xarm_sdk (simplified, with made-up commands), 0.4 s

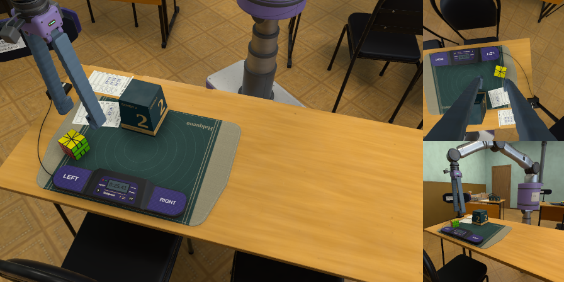R 237 -917 147, 0 2 -100, -90 -44 -1, 83. Camera 947 -1011 846, -48 36 -80, 59 81 1
arm.set_servo_cartesian([237.3, -916.6, 147.0, -179.7, 0.8, -64.1])
arm.set_gripper_position(370)

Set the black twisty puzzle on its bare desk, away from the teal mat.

arm.set_servo_cartesian([229.0, -956.4, 104.2, -180.3, -0.8, -69.4])
